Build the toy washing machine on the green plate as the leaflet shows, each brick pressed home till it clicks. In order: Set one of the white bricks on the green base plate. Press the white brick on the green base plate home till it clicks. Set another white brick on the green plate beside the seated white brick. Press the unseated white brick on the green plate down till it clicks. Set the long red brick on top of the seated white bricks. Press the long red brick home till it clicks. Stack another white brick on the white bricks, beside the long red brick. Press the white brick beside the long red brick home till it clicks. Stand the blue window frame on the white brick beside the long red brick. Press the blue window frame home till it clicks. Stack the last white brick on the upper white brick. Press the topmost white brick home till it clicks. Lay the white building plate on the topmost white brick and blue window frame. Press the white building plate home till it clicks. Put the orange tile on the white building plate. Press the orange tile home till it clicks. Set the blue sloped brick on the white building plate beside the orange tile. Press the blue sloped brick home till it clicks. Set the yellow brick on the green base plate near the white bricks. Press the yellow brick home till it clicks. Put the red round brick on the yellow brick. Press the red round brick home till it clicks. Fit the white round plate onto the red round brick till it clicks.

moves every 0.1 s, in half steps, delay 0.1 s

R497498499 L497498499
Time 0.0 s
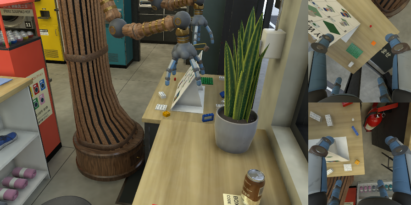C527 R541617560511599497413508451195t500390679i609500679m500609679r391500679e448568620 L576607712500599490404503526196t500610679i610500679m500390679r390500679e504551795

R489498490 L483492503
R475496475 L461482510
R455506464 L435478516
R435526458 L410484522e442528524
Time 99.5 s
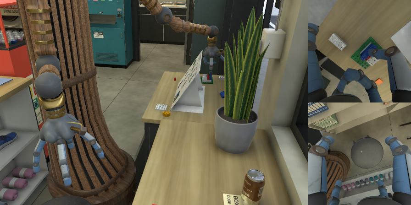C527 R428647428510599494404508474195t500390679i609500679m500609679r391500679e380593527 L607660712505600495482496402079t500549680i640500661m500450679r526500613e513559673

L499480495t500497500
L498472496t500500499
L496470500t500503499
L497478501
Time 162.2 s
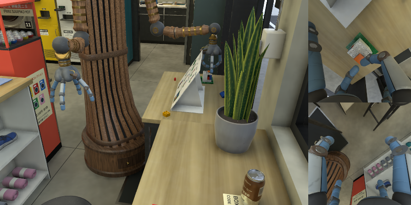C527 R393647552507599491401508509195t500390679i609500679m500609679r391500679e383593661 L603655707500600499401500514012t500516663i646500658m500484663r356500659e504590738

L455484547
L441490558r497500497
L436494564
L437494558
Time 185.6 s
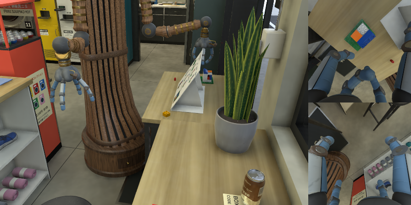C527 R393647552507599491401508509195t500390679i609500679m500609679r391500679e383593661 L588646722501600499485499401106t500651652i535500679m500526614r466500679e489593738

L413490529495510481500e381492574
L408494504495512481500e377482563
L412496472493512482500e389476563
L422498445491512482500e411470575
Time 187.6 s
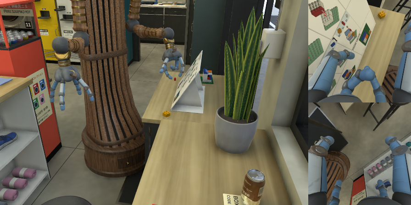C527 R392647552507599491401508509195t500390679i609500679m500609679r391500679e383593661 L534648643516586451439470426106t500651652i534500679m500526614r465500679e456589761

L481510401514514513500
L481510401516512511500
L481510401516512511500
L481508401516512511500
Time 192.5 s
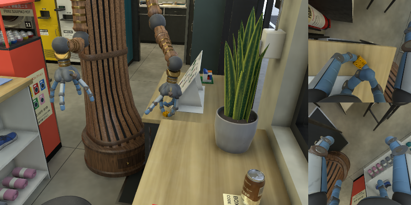C527 R392647552507599491401508509195t500390679i609500679m500609679r391500679e383593661 L519676571487598489425483436106t500651652i524500680m500526614r475500680e504568674

Li494500497r507500497
Li493500496r509500497
Li492500496r510500496
Li491501495r511500495
L501496506i490501495r511500494
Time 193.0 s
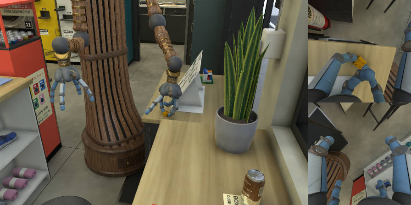C527 R392647552507599491401508509195t500390679i609500679m500609679r391500679e383593661 L519676571487598489425483436106t500651652i524500679m500526614r477500680e504568674

L501482518
L503468531
L505458552500496500500
L506452568500492500500
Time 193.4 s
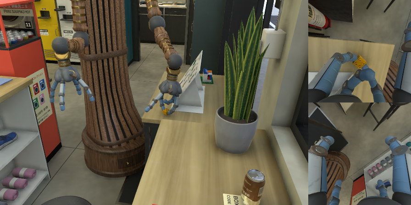C527 R392647552507599491401508509195t500390679i609500679m500609679r391500679e383593661 L519672574487598488425482436106t500651652i524501679m500526614r477500679e503573680

L506450580502492500500
L508446589502490500500
L512446594502490500500
L515450596502490500500
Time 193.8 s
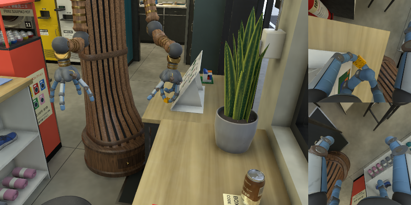C527 R392647552508599491401508509195t500390679i609500679m500609679r391500679e383593661 L520661591488598487429482432106t500651652i524501679m500526614r478500679e498584700

L519452597502490500500
L521454597502490500500
L523456596504490501500
L527458596504490501500
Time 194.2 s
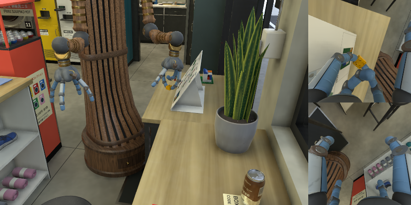C527 R392647552508599491401508509195t500390679i609500679m500609679r391500679e383593661 L524650612489598485435482427106t500651652i524501679m500526614r478500679e491590718

L531460599502490500500
L533464599502490500500
L533468599504488503500
L535470600504488503500
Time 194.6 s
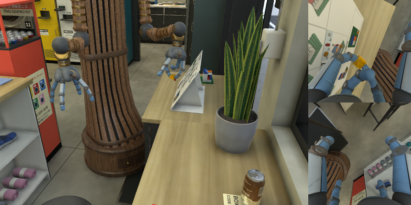C527 R392647552508599491401508509195t500390679i609500679m500609679r391500679e383593661 L531641633490598485440482422106t500651652i524501679m500526614r478500679e484593730

L536474602502490500500
L536476602502490500500
L536480602502490500500
L536484602502490500500
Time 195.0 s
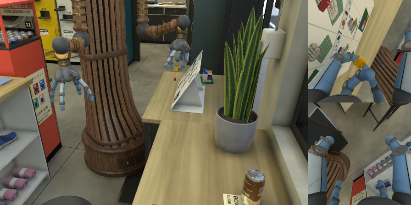C527 R392647552507599491401508509195t500390679i609500679m500609679r391500679e383593661 L538634654490598484447481417106t500651652i524501679m500526614r478500679e478593740

L538488602502490500500
L541490601502490500500
L541494601502490500500
L541498601502490500500
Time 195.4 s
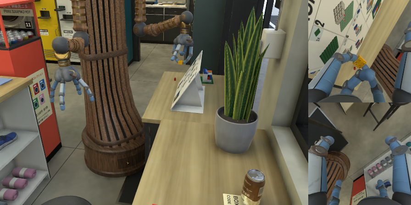C527 R392647552507599491401508509195t500390679i609500679m500609679r391500679e383593661 L547631676491598483454481413106t500651652i524501679m500526614r478500679e472593746

L543502599502490500500
L543506597502490500500
L546512596502490500500
L550518594502490498500
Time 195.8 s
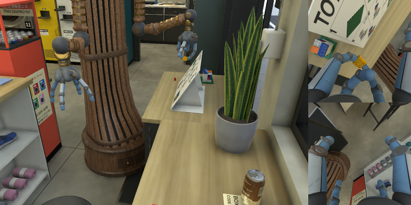C527 R393647552507599491401508509195t500390679i609500679m500609679r391500679e383593661 L557632698492598483461481410106t500651652i524501679m500526614r478500679e470593748

L555524589502488498500
L558530584502488500500
L564536574502490498500
L569542567502490498500
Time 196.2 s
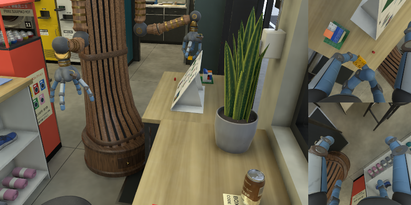C527 R393647552507599491401508509195t500390679i609500679m500609679r391500679e383593661 L569637718493598483468481407106t500651652i524501679m500526614r478500679e474593746

L574550550502490498500
L580558531500490498500
L580560506500490498500
L580562486502490498500
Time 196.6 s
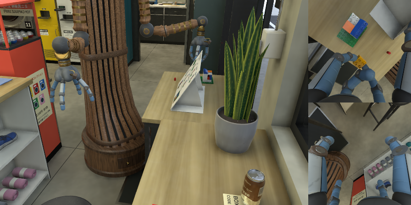C527 R393647552507599491401508509195t500390679i609500679m500609679r391500679e383593661 L585649729494598482475481405106t500651652i524501679m500526614r478500679e487593741

L574560471503490496500
L570558462503490496500
L557550464501492496500
L544538469501494496500
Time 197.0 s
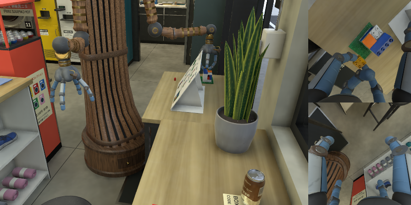C527 R393647552507599491401508509195t500390679i609500679m500609679r391500679e383593661 L602663725495598482483482403106t500651652i524501679m500526614r478500679e502591734

L528530479
L517522485500498498500
L507512493
hold
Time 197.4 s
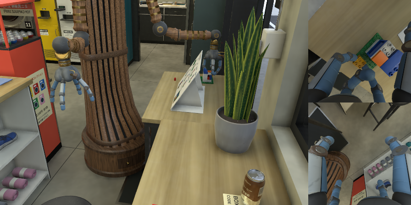C527 R393647552507599491401508509195t500390679i609500679m500609679r391500679e383593661 L610670720496598482486482403106t500651652i524501679m500526614r478500679e509588731

L500498500
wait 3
L498498500
hold
L498500500
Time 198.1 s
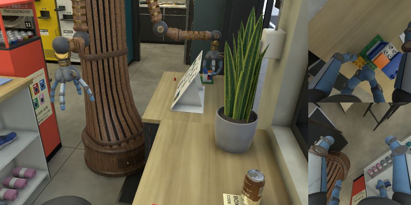C527 R393647552507599491401508509195t500390679i609500679m500609679r391500679e383593661 L610671719496598482486482403106t500651652i524501679m500526614r478500679e510588730

hold
L498498500
hold
L496498499500498498500
L494502501500496498500
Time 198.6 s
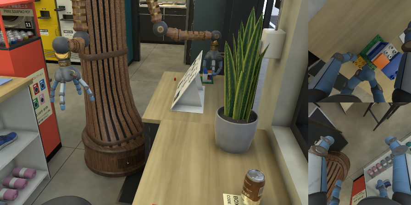C527 R393647552507599491401508509195t500390679i609500679m500609679r391500679e383593661 L610671719496598482486482403106t500651652i524501679m500526614r478500679e510588730

L492506501502494498500
L494508501
L496506501
L498504502
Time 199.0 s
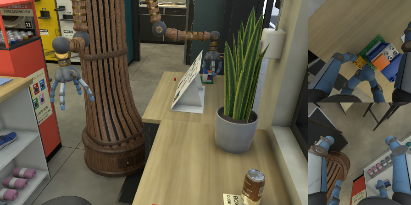C527 R393646552507599491401508509195t500390679i609500679m500609679r391500679e383593661 L609672719498599483489483402106t500651652i524501679m500526614r478500679e508589731

L498504502
hold
hold
Li505500500r495500500
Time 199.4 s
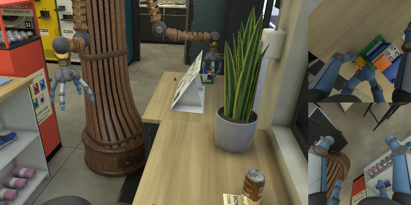C527 R393647552507599491401508509195t500390679i609500679m500609679r391500679e383593661 L609673719498599483489483402106t500651652i524501679m500526614r478500679e508589731

Li506500500r494500500
Li506500500r494500500
Li506500499r494500500
Li506500499r494500499
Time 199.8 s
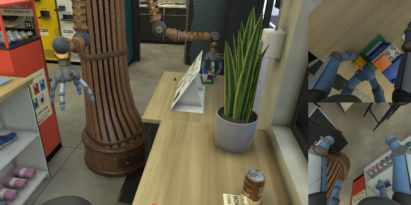C527 R393647552507599491401508509195t500390679i609500679m500609679r391500679e383593661 L609674719498599483489483402106t500651652i529501679m500526614r472500679e508589731

Li506499499r494500499
Li507499500r494500499
Li508499500r493500500
Li509500501r492500501
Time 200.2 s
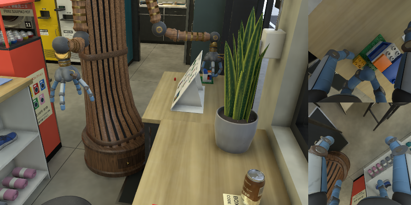C527 R393647552507599491401508509195t500390679i609500679m500609679r391500679e383593661 L609674719498599483489483402106t500651652i536500678m500526614r466500677e508589731

Li509500501r491500501
Li509500501r491500501
Lr491500501
L500494500
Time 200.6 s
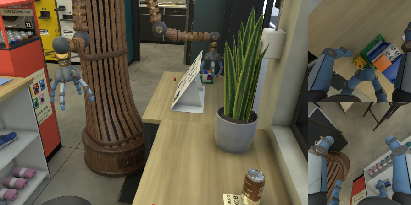C527 R393647552507599491401508509195t500390679i609500679m500609679r391500679e383593661 L609674719498599483489483402106t500651652i548500679m500526614r454500679e508589731

L498480500i502500500
L494466501r498500500
L471468505
L452478506
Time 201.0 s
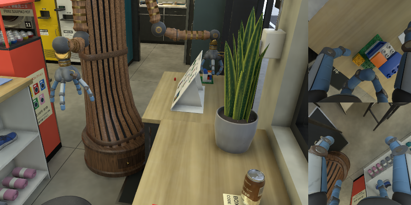C527 R393647552507599491401508509195t500390679i609500679m500609679r391500679e383593661 L608669719498599483489483402106t500651652i550500679m500526614r451500679e506589731

L448490505
L457500504
L473508503
L485512503
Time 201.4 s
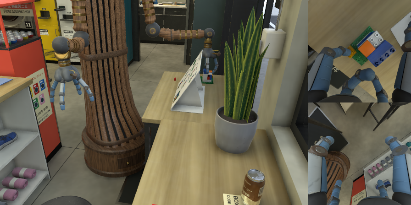C527 R392647552507599491401508509195t500390679i609500679m500609679r391500679e383593661 L598667720498599484489484402106t500651652i550500679m500526614r450500679e496592735

L489518502
L491520503
L493520503
L491522503500500502500i504499502
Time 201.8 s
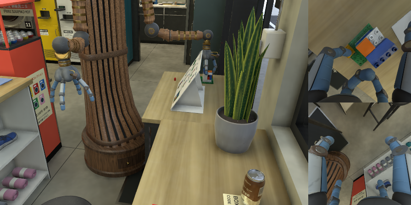C527 R393647552507599491401508509195t500390679i609500679m500609679r391500679e383593661 L597670720499599483489483402106t500651652i547501677m500526614r450500679e494592736

L491520503i504498503
Li500497502
L496508501i497495502
L498496502i495494502
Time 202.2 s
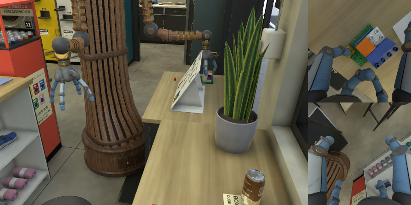C527 R392647552507599491401508509195t500390679i609500679m500609679r391500679e383593661 L597671720501599483489483402106t500651652i549501677m500526614r450500679e493592737

L502488502i494494502
L504482503i496495501
L502478500i501501501
L506482501i504504500
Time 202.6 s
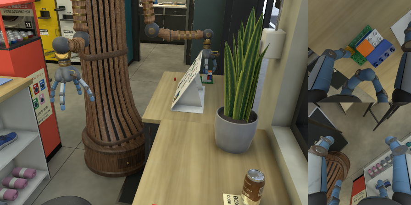C527 R393647552507599491401508509195t500390679i609500679m500609679r391500679e383593661 L597668720498599483489483402106t500651652i545495680m500526614r450500679e494592736

L543492496i504505499
L579502492i503503499
L562502493
hold
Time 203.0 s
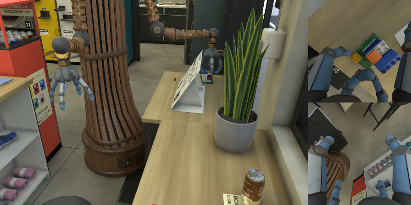C527 R392647552507599491401508509195t500390679i609500679m500609679r391500679e383593661 L608667719497598483489483402106t500651652i549500679m500526614r450500679e505590732

hold
hold
hold
hold
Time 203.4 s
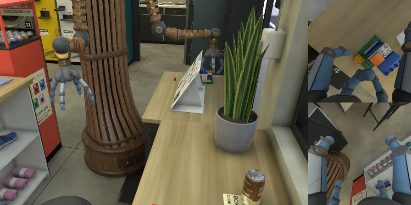C527 R393646552507599491401508509195t500390679i609500679m500609679r391500679e383593661 L609667719498599483489483402106t500651652i549500679m500526614r450500679e507589731

hold
L500500500
hold
hold
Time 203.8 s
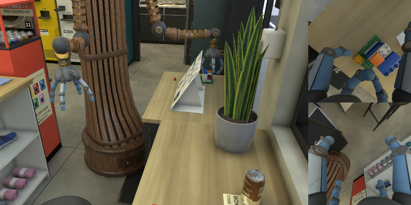C527 R393647552507599491401508509195t500390679i609500679m500609679r391500679e383593661 L609667719498599483489483402106t500651652i549500679m500526614r450500679e507589731

Lt500498502i494500501r507500501
Lt500499500r506500501
Lt500500499i493500501r507500501
Li491500500r509500500
Lt500504497i491500499r509500499
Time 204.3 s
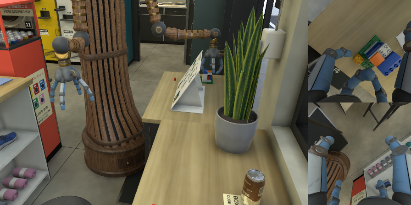C527 R393647552507599491401508509195t500390679i609500679m500609679r391500679e383593661 L609667719498599483489483402103t500648655i544500680m500526614r456500680e507589731

Lt500505496
Lt500502498r504500499
Lt500498502
Lt500499501
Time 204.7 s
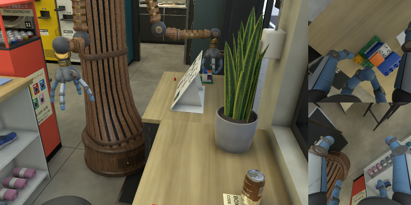C527 R393646552507599491401508509195t500390679i609500679m500609679r391500679e383593661 L609667719498599483489483402106t500651652i536500679m500526614r464500679e507589731

hold
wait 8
Le502498488
L498494502
L491474503499502496500
